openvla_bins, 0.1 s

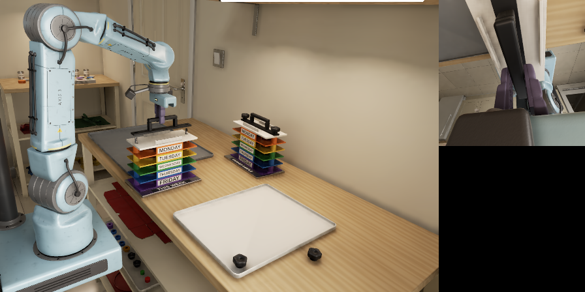R -199 -91 1089, -6 93 35, 62 31 -72, 15. Base. Camera 546, 6 -93 -36

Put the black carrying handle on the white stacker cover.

128 130 129 128 128 128 0 128 128 128
